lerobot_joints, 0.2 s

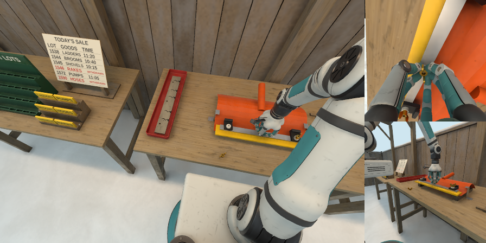R joints 16 28 120 0 33 16, 491 -124 90, 0 0 -100, 85 -53 0, 11, tips 0 -19 147, 12 -5 148, 9 6 148, -1 11 145, -16 -4 145. Torso joints 751. Base. Camera 10 199 833, 52 10 -85, 20 -98 0
{"j1.pos": 16.1, "j2.pos": 27.7, "j3.pos": 119.9, "j4.pos": 0.0, "j5.pos": 32.5, "j6.pos": 15.7, "grip.pos": 7, "thumb_x.pos": 0.0, "thumb_y.pos": -19.1, "thumb_z.pos": 147.0, "index_x.pos": 12.5, "index_y.pos": -5.0, "index_z.pos": 147.9, "middle_x.pos": 8.9, "middle_y.pos": 6.1, "middle_z.pos": 147.9, "ring_x.pos": -0.8, "ring_y.pos": 11.2, "ring_z.pos": 145.3, "little_x.pos": -15.7, "little_y.pos": -4.2, "little_z.pos": 145.2, "t1.pos": 750.9, "forward.pos": 0.0, "left.pos": 0.0, "turn_left.pos": 0.0}

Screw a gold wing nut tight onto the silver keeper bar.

{"j1.pos": 16.0, "j2.pos": 27.8, "j3.pos": 119.7, "j4.pos": 0.0, "j5.pos": 32.7, "j6.pos": 19.4, "grip.pos": 0, "thumb_x.pos": 0.0, "thumb_y.pos": -7.3, "thumb_z.pos": 141.1, "index_x.pos": -6.1, "index_y.pos": 2.2, "index_z.pos": 136.2, "middle_x.pos": -4.4, "middle_y.pos": -6.3, "middle_z.pos": 136.7, "ring_x.pos": 2.4, "ring_y.pos": -3.9, "ring_z.pos": 137.6, "little_x.pos": -6.9, "little_y.pos": -5.1, "little_z.pos": 141.2, "t1.pos": 750.9, "forward.pos": 0.1, "left.pos": 0.0, "turn_left.pos": 0.0}
